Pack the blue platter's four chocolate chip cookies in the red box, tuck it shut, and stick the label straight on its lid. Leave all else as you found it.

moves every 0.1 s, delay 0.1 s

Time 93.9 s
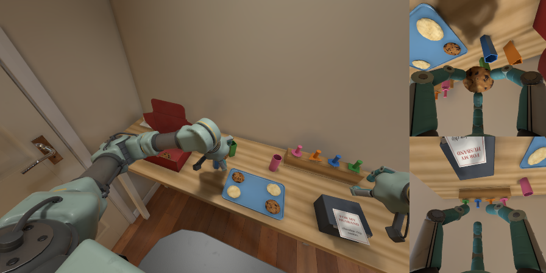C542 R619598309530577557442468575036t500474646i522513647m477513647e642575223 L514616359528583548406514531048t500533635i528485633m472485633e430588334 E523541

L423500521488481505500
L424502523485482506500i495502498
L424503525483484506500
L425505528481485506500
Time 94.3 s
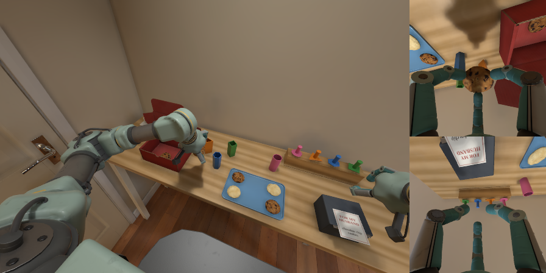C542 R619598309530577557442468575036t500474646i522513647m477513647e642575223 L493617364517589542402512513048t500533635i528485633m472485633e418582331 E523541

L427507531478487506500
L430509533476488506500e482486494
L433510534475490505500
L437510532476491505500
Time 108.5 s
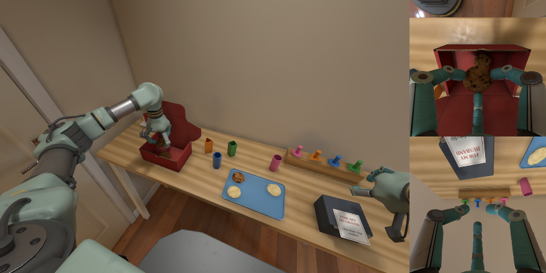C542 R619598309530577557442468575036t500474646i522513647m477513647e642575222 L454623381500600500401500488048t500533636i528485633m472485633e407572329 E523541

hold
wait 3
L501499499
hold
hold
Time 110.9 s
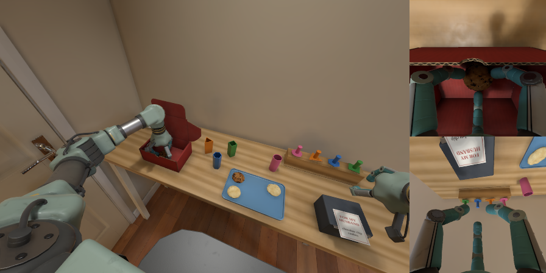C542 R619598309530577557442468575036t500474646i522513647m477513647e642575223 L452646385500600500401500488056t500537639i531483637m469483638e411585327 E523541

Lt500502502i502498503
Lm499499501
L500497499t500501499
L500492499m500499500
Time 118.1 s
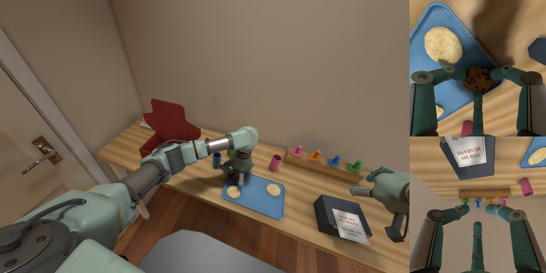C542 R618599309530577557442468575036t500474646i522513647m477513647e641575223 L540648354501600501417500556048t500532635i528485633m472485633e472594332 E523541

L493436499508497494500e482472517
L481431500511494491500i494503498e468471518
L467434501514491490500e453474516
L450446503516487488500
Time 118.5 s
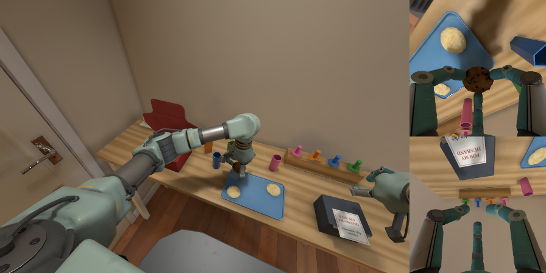C542 R618599309530577557442468575036t500474646i522513647m477513647e641575223 L538631354507599509415501553048t500532635i528484633m472485633e467587336 E523541

L436460504517485488500
L427472506517483488500
L423480507516482489500e418501489
L422485509514480490500
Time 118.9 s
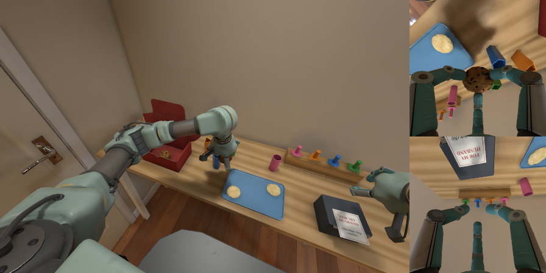C542 R618599309530577557442468575036t500474646i522513647m477513647e641575223 L518618357517594531407504538048t500532635i528485633m472485633e440582338 E523541

L423489512510479492500
L424493517504477494500
L426497523497477497500
L427502528490478500500
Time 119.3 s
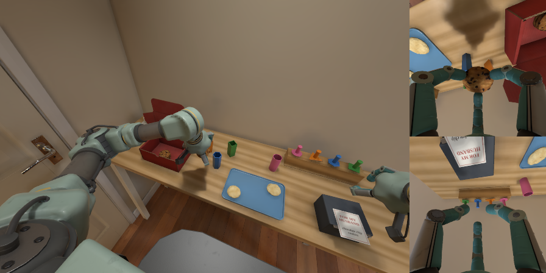C542 R619598309530577557442468575036t500474646i522513647m477513647e642575223 L498616361517589541402509519048t500532635i528485633m472485633e423581334 E523541

L429506532484481503500
L430508534479485504500e472487488
L432510535477488505500
L433511535476491505500
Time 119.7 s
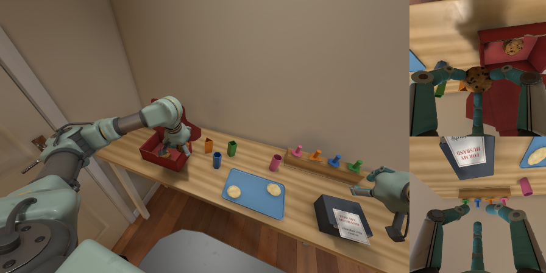C542 R619598309530577557442468575036t500474646i522513647m477513647e642575223 L474618372506596526400507497048t500532635i528485633m472485633e407576328 E523541

L437511533476493505500
L448508527480495504500
L461506519485496503500
L477503511
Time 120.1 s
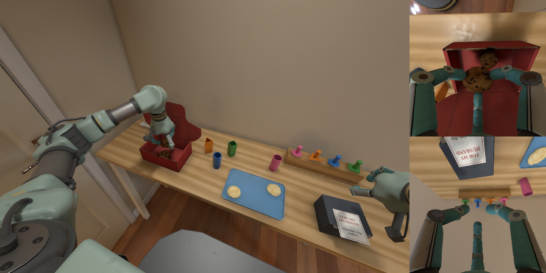C542 R619599309530577557442468575036t500474646i522513647m477513647e642575223 L457622380501600504401501489048t500532635i528485633m472485633e407573328 E523541

L488501505496499501500
hold
hold
hold
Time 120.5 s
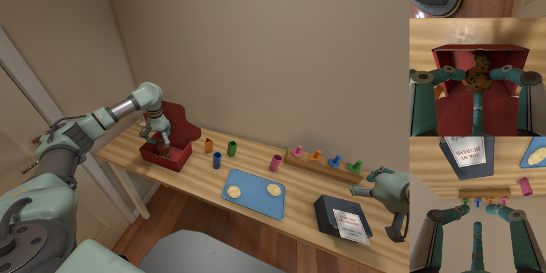C542 R619598309530577557442468575036t500474646i522513647m477513647e642575223 L454623382500600500401500488048t500532635i528485633m472485633e408572329 E523541

hold
hold
hold
L501499498
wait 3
L500498499
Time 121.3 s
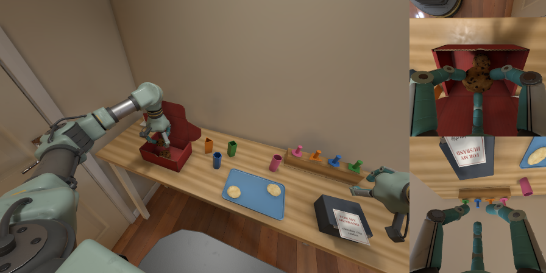C542 R619598309530577557442468575036t500474646i522513647m477513647e642575223 L454623382500600500401500488048t500532635i528485633m472485633e408573329 E523541

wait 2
L498506502
L496515505
L495532507
L495545507
L496548505
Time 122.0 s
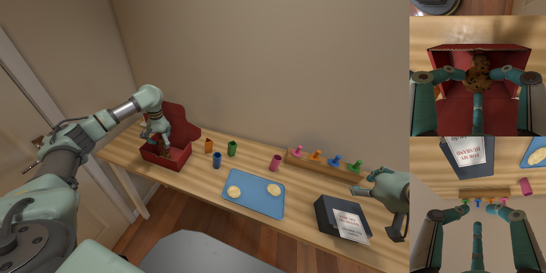C542 R619598309530577557442468575036t500474646i522513647m477513647e642575223 L453628384500600500401500488048t500532635i528485633m472485633e409576329 E523541

L497543503
L498532501
L499522499t500497499i496502499m504502499
L499511498t500499500i499501500m501501500
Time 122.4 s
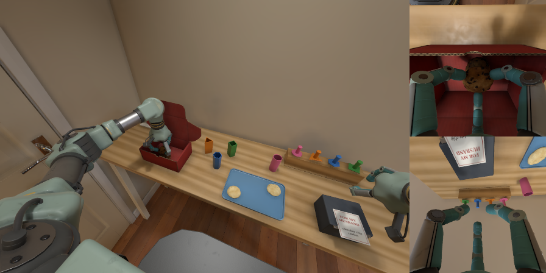C542 R619599309530577557442468575036t500474646i522513647m477513647e642575222 L452641385500600500401500489048t500532635i528485633m472485633e411582327 E523541

L500502498t500501501i501500501m499500500
Lt500502502i502499502m498499501
L500497499t500504504i503498504m497498503
Lt500505505i504497506m496497505
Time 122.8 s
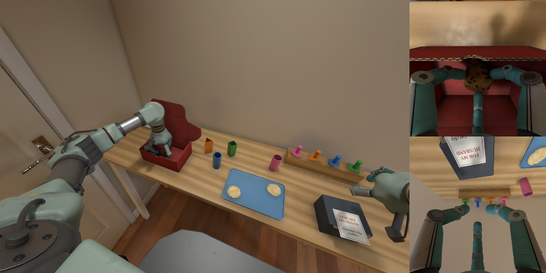C542 R619598309530577557442468575036t500474646i522513647m477513647e642575223 L452643385500600500401500488051t500534637i529484635m471484634e411583327 E523541

Lm496497506
Lt500503502
Lt500501500i501499501
L500497499
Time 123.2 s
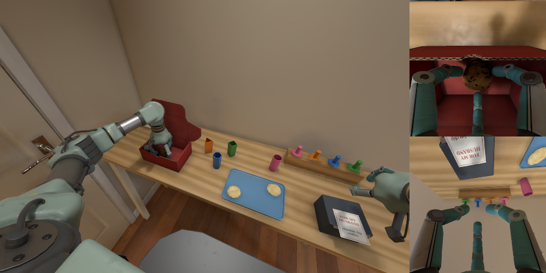C542 R619598309530577557442468575036t500474646i522513647m477513647e642575223 L452643385500600500401500488061t500538641i533481640m466481640e411583327 E523541

L500493499t500500499
L500486499
L500476498
L499465497500499500500
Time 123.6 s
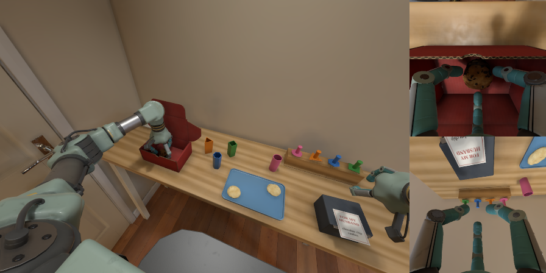C542 R619599309530577557442468575036t500474646i522513647m477513647e642575223 L452641385500600500401500488061t500538640i533481640m466481640e410581327 E523541

L496456491
L494451484
L492457481
L493467481
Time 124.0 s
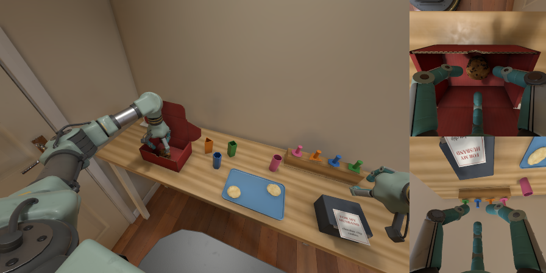C542 R619599309530577557442468575036t500474646i522513647m477513647e642575222 L451631383500600500401500488061t500538640i533481640m466481640e408576327 E523541

L494481487
L497490492
hold
hold
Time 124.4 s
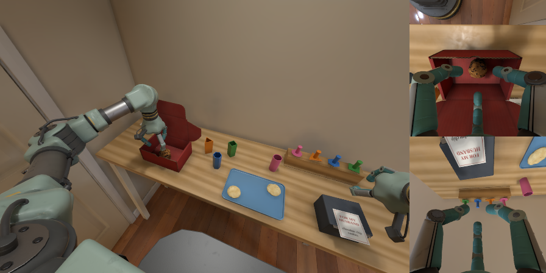C542 R619598309530577557442468575036t500474646i522513647m477513647e642575223 L450623379500600500401500488061t500538640i533481640m466481640e403572326 E523541

hold
hold
hold
Lt500506503i505497503m495497503
Lt500520508i517490508m483490508
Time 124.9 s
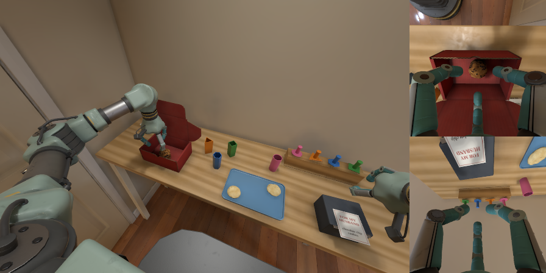C542 R619598309530577557442468575036t500474646i522513647m477513647e642575223 L449623379500600500401500488063t500539641i534480641m466481641e403571326 E523541

Lt500532508i526485508m471483508
Lt500534504i531482503m470482504
Lt500522500i523486499m478487499
hold
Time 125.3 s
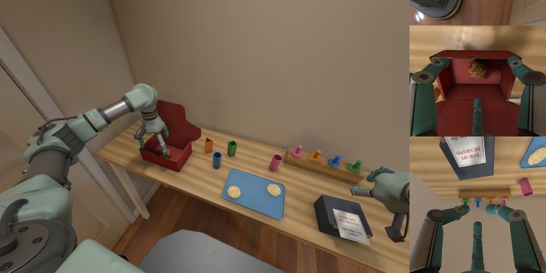C542 R619599309530577557442468575036t500474646i522513647m477513647e642575223 L449623379500600500401500487136t500576648i566462648m434462648e403571326 E523541

Lt500506498
Lm498499499
hold
R499499499 L501498498t500495500i497502500m503502500
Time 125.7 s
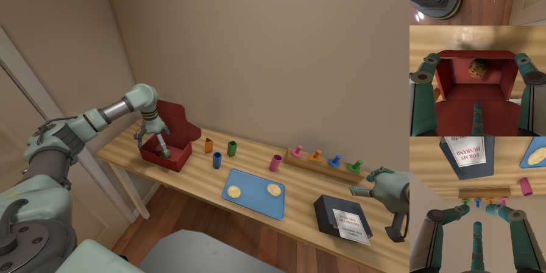C542 R619598309530577557442468575036t500474646i522513647m477513647e642575223 L449623379500600500401500488142t500582646i570459647m429459647e403571326 E523541

R493501503499499500500 L505492496501501499500t500487500i490506500m510506500
R484503508499497501500 L510485493503502498500t500487500m510506500
R469507518497495502500 L520471487505503497500t500490499i491505499m509505499
R455510526497492503500 L530459481507503496500t500494500i492505500m509505500
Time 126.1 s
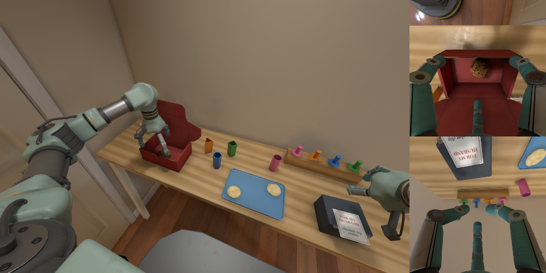C542 R615600311528578556440468574036t500474646i522513647m477513647e641576226 L452620378501600502401502489122t500568647i560465647m440466647e402570326 E523541

R443513533495491504500 L538449477509504495500t500495500i491506500m510506500
R437515537495490504500 L542444475510504495500t500495500i490506500m511506500e506482508
R435515539495489504500 L545443476510505494500t500494500i491506500m510506500
R434516539495489504500 L547445479510505494500t500493500i491506500m510506500
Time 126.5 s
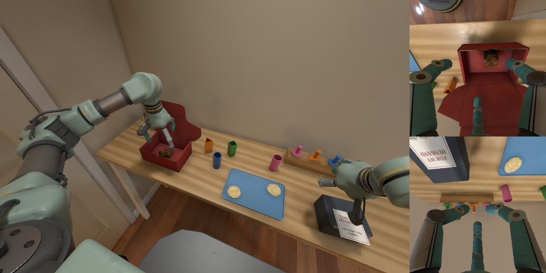C542 R598604322520581554435469569036t500474646i522513647m477513647e634580244 L464604371507599512400507493100t500562647i549471647m452472647e403564327 E523541

R434515539495489504500e461516559 L550448485510505494500t500492500i490506500m510506500
R434515538495489504500e457517556 L552452492510505494500t500492500i490506500m510506500
R434515538495489505500e453517553 L556457499510505494500t500492500i490506500m510506500
R434516538495489505500e450517550 L559461506510505494500t500492500i489506500m511506500
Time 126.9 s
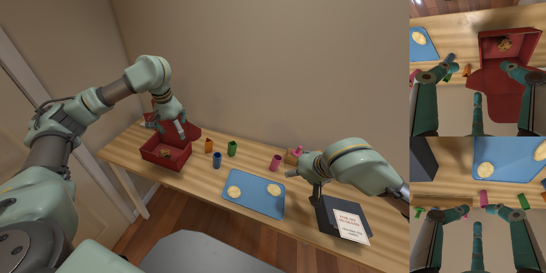C542 R578609334510585552428470563036t500474646i522513647m477513647e623584262 L479590368514597521401514500077t500552647i538478647m463479647e410559333 E523541

R434516539495489505500 L563466514510505494500t500491500i489506500m511506500
R434516538495489504500 L565470521510505494500t500488500i489506500m511506500
R435515538495489504500 L567475526510505494500t500488500i489506500m510506500
R437514537495489504500 L568477530511505494500t500488500i495503500m505503500e564507518
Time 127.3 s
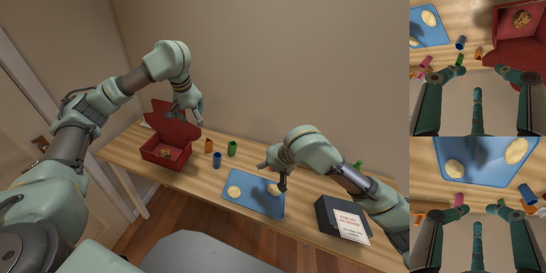C542 R558615345501588547423471557036t500474646i522513647m477513647e607588275 L498580374521593530402519507050t500539647i526485647m475486647e426556339 E523541

R438514536495489504500 L567480531510505494500t500488500i495503500m504502500e567509515
R441514534496490504500 L564482530510504495500t500488500e565510511
R451511528497492504500 L554485525508503496500t500498499i494503498m506503498
R463508520498494503500 L541488518507503497500t500498500i498501500m501501500
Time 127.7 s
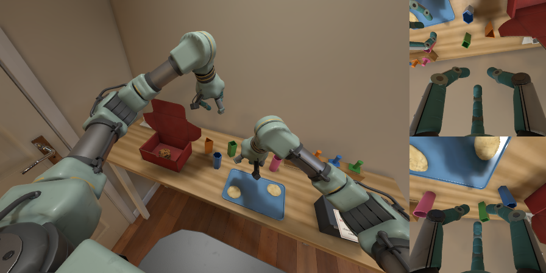C542 R539620356492591542419470550036t500474646i522513647m477513647e591589285 L518575384527589538404524513034t500527647i521488647m479488647e444558343 E523541

R478504511 L525492511t500498499i497502499m503502499
L513495504503501498500t500493499i494503498m505503498
Lt500500501i501500500m499500500
Lt500499501i502499501m497498501
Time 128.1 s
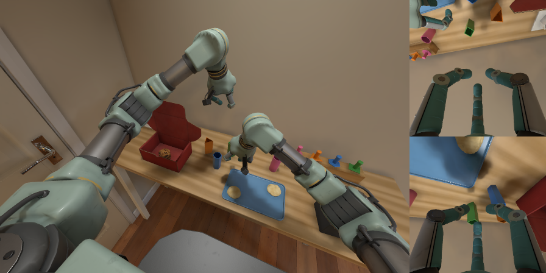C542 R534621359490591540417470548036t500474646i522513647m477513647e586589287 L524573387529587540404525515025t500524646i517490645m483490645e450558343 E523541

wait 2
Li501499500
hold
R501497497 L501498497
hold
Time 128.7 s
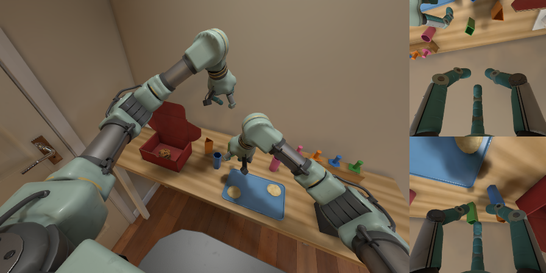C542 R534621359490591541418469548036t500474646i522513647m477513647e586589287 L524573387530586541405526516032t500524647i520488647m479488647e450559343 E523541

hold
hold
R501498498
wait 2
B500502502
B501511511
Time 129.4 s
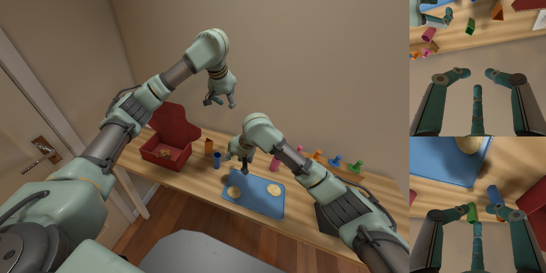C542 R534621359490591541418469548036t500474646i522513647m477513647e586589287 L524573387530586541405525516032t500524647i521488647m479488647e450559343 E523541

B502525524
B503540538
B503549547
B503554551
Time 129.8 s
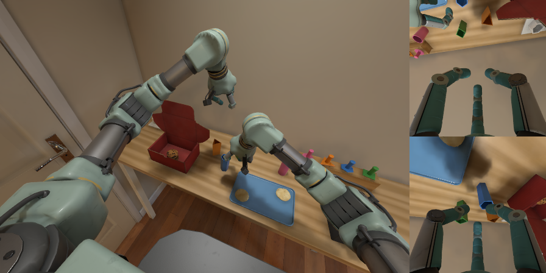C542 R532621360489591541418468547036t500474646i522513647m477513647e578589292 L523573388529586541404525516032t500524647i521488647m479488647e441559345 E523541

B502551549
B502543541
B502529529
B501514514
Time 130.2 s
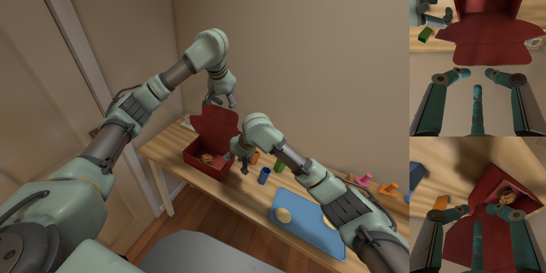C542 R535621358490591540417470548036t500474646i522513647m477513647e589589286 L525574386530586540405526515032t500524647i521488647m479488647e452558342 E523541

hold
hold
hold
hold
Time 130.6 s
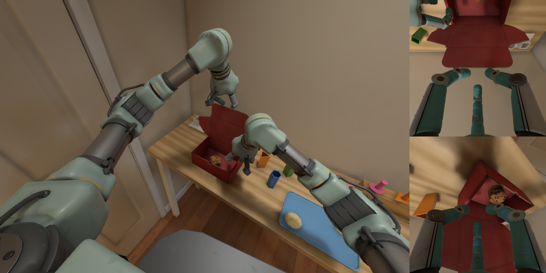C542 R535621359489591541418469548036t500474646i522513647m477513647e586589287 L525573387529586541404525516032t500524647i521488647m479488647e450558344 E523541

hold
hold
hold
hold
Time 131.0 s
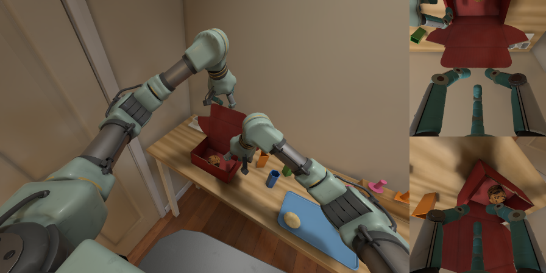C542 R534621359490591540417470548036t500474646i522513647m477513647e587589287 L524573387530586541405526515032t500524647i521488647m479488647e451559343 E523541

hold
hold
hold
hold
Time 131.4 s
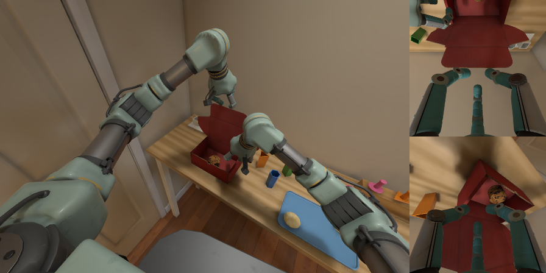C542 R534621359490591541418469548036t500474646i522513647m477513647e586589287 L524573387530586541405525516032t500524647i521488647m479488647e450559344 E523541

hold
R501507498 L501504498
R502516497 L503511498t500495500i496502500m504502500
R503527496 L505520499500499501500i496503500m504503500
